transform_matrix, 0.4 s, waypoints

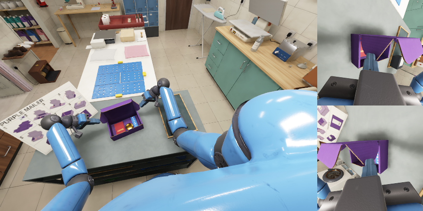R 587 -140 172, 17 65 -74, 13 -76 -64, 0. L 582 155 171, 19 -64 -75, -10 -77 63, 0. Base. Camera 88 -49 819, 55 -24 -80, -42 -91 -1
right matrix: 0.976 0.133 0.171 0.587 -0.011 -0.759 0.651 -0.140 0.217 -0.637 -0.739 0.172; gripper: 0.000
left matrix: 0.977 -0.101 0.187 0.582 0.043 -0.770 -0.637 0.155 0.208 0.630 -0.748 0.171; gripper: 0.000
base: 0.000 0.000 0.000

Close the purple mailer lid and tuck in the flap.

right matrix: 0.967 0.039 0.251 0.591 -0.137 -0.752 0.645 -0.168 0.214 -0.658 -0.722 0.171
left matrix: 0.963 -0.006 0.268 0.585 0.171 -0.757 -0.630 0.182 0.207 0.653 -0.729 0.172
